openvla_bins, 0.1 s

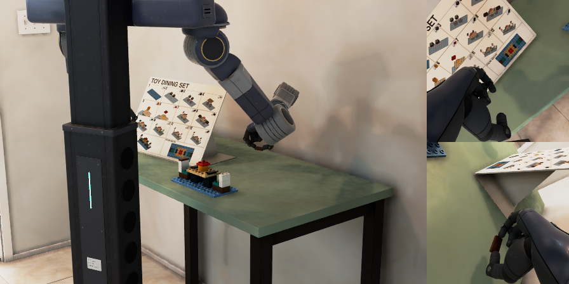R 160 25 2285, 13 90 41, -82 -13 55, 16, tips 17 25 106, 18 67 108, 6 44 67, -10 42 60, -21 41 54. L -326 -42 2329, 1 97 24, -88 12 -45, 25, tips 16 -19 106, 17 -75 108, 6 -43 74, -10 -40 66, -21 -39 60. Base. Camera 1413, -1 -97 -24

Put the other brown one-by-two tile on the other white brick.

122 129 117 126 115 126 34 128 128 128 128 128 128 128 128 128 128 128 128 128 128 128 128 128 128 128 128 128 68 128 128 128 128 128 128 128 128 128 128 128 128 128 128 128 128 128 128
